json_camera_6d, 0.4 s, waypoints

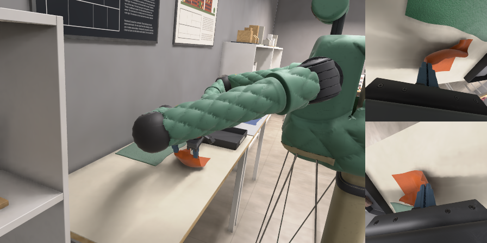R 65 163 1354, 3 81 59, -40 55 -73, 2. L -32 141 1385, 22 84 50, 37 -55 75, 2. Base. Camera 618, 8 -96 -28
{"right": {"position": [0.065, 0.163, 1.354], "rotation": [0.914, 0.219, -0.341, -0.404, 0.550, -0.731], "gripper": 0.002}, "left": {"position": [-0.032, 0.141, 1.385], "rotation": [-0.902, -0.023, 0.431, 0.372, -0.549, 0.749], "gripper": 0.002}, "base": [0.000, 0.000, 0.000]}

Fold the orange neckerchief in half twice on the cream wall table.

{"right": {"position": [0.049, 0.202, 1.334], "rotation": [0.914, 0.220, -0.340, -0.404, 0.552, -0.730], "gripper": 0.001}, "left": {"position": [-0.049, 0.184, 1.364], "rotation": [-0.903, -0.025, 0.429, 0.370, -0.555, 0.745], "gripper": 0.000}, "base": [0.000, 0.000, 0.000]}
